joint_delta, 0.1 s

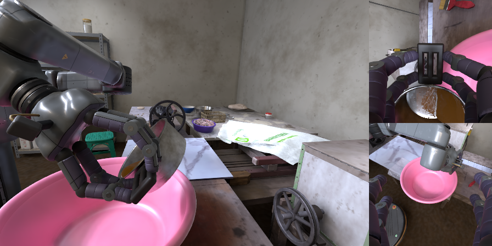R joints 67 62 -20 115 120 -86 74, 561 -169 1205, 25 78 -57, 96 -27 4, 151, tips 22 -87 176, 22 87 176, -22 87 176, -22 -87 176. L joints 93 25 -80 83 -142 95 -91, 801 90 978, 70 40 -60, -44 -43 -79, 40, tips 22 29 175, 22 -30 175, -22 -30 176, -22 30 176. Torso joints 474. Camera 1009 -94 1136, -54 80 -26, 83 56 3

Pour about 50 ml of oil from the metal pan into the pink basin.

R503514505488517488488500t500500500i500500500m500500500r500500500 L516493464513485505518485t500468486i500547478m500547475r500453477 T504
